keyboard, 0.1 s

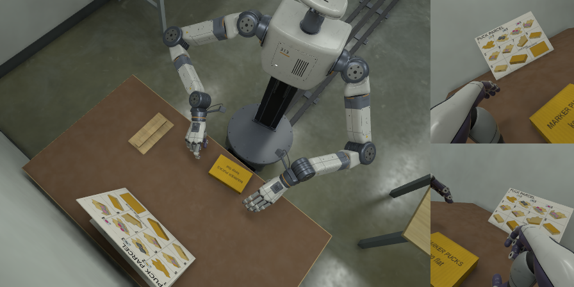R 29 1263 481, 20 84 -51, -35 -43 -83, 35, tips 15 12 111, 15 81 112, 6 43 75, -10 40 66, -22 39 60. L 245 1254 308, -37 93 1, 70 27 67, 96, tips 16 20 119, 21 -114 119, 4 -114 121, -13 -115 117, -28 -111 97. Base. Camera 1360, 6 92 38, 100 -7 0

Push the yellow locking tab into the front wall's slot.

esc
